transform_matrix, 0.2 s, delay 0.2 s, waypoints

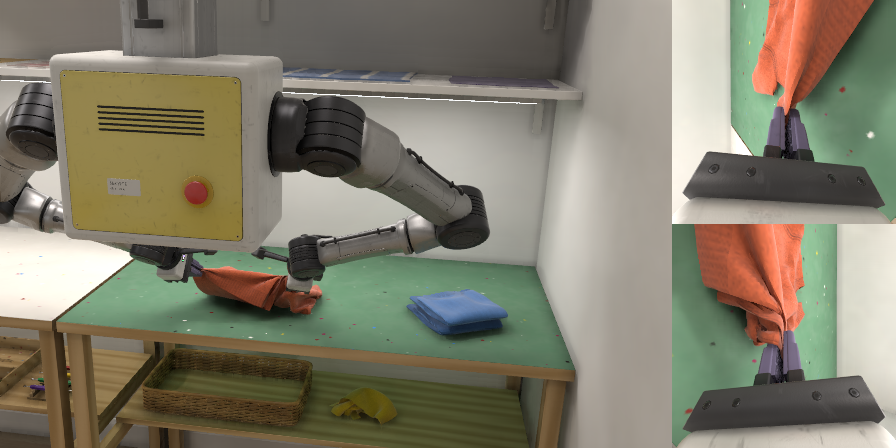R 444 -106 883, 76 26 -59, 61 0 79, 4. L 445 145 883, 76 -26 -60, -62 0 -79, 4. Base. Camera -984 -388 1456, 95 13 -29, 14 -99 3
right matrix: -0.204 0.614 0.763 0.444 0.966 0.000 0.258 -0.106 0.159 0.790 -0.593 0.883; gripper: 0.004
left matrix: -0.203 -0.617 0.760 0.445 -0.967 0.002 -0.257 0.145 0.157 -0.787 -0.597 0.883; gripper: 0.004
base: 0.000 0.000 0.000

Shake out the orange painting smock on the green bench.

right matrix: -0.202 0.619 0.759 0.446 0.966 -0.002 0.259 -0.106 0.162 0.786 -0.597 0.883; gripper: 0.006
left matrix: -0.203 -0.619 0.759 0.446 -0.966 0.001 -0.257 0.144 0.159 -0.785 -0.598 0.884; gripper: 0.000
